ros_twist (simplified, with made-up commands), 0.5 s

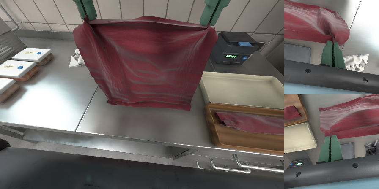R 435 -92 331, 5 0 -100, -1 100 0, 2. L 439 138 332, 5 0 -100, 1 100 0, 2. Base. Head 6 53. Camera 198 8 394, 60 6 -79, 10 -100 0

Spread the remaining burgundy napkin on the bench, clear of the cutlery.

right_twist: {linear: {x: -0.003, y: 0.000, z: 0.000}, angular: {x: 0.00, y: 0.01, z: 0.00}}
right_gripper: {position: 0.000}
left_twist: {linear: {x: -0.004, y: 0.001, z: 0.000}, angular: {x: -0.01, y: 0.01, z: 0.00}}
left_gripper: {position: 0.000}
cmd_vel: {linear: {x: 0.000, y: 0.000}, angular: {z: 0.000}}
head: {pan: 0.00, tilt: 0.00}
